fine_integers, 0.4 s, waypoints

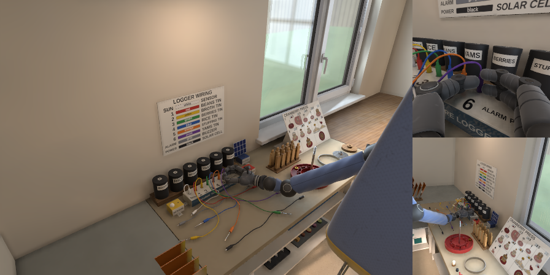R 912 -57 70, 86 51 -4, 51 -86 2, 2, tips 0 -15 160, 15 7 162, -15 12 162. Base. Camera -91 650 937, 76 -45 -46, -52 -85 -3
91222,-5717,7027,-19663,-5562,-18986,172,0,-1473,15995,1517,733,16188,-1517,1166,16152,0,0,0

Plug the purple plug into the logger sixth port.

91091,-5514,6352,-20033,-5658,-18680,0,0,494,14660,1517,-983,15046,-1517,-547,15128,0,-1,-4
